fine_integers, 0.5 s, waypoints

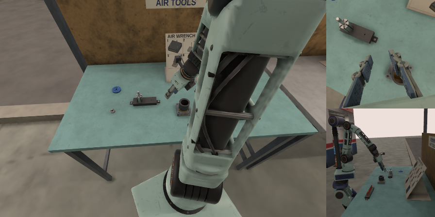R 420 -154 131, 41 12 -91, 28 -96 0, 45. Camera -11 102 624, 57 -27 -78, -43 -90 0
41970,-15358,13140,-29759,-4307,-6624,4528

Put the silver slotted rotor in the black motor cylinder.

53446,-1091,13375,-28444,-7885,-6445,4529
